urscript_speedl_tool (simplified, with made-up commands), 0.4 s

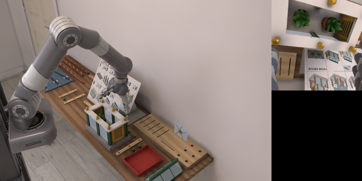R -135 985 1314, -18 97 16, -74 -24 63, 152, tips 0 -90 177, 30 91 178, 0 89 179, -30 91 178. Camera 2026, -1 57 82, 100 2 0

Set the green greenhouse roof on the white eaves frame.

speedl(in_tool([0.011, -0.035, -0.030, 0.02, -0.02, 0.02]), a=5)
rq_move(27)
set_thumb([0.000, 0.033, -0.001])
set_index([0.000, -0.032, 0.000])
set_middle([0.000, -0.027, -0.003])
set_ring([0.000, -0.032, 0.000])
